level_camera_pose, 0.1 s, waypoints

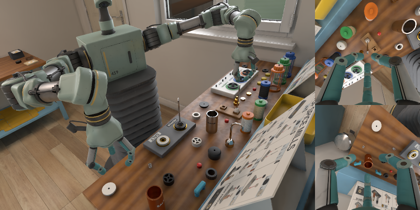R -174 444 397, 0 100 0, 66 0 75, 64, tips 0 -40 146, 34 20 147, -34 20 147. L 321 468 841, 0 100 0, -78 0 -63, 22, tips 0 19 147, 16 -9 147, -16 -10 146. Base. Camera 680, -6 56 82, 99 11 0
R457611349500600500566500575064t500500500i500500500m500500500 L580617460500600500422500437022t500500500i500500500m500500500 B500500500

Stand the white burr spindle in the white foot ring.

R456611349499600500566501575064 L580620460500600500422500437021i500499500 B500501500
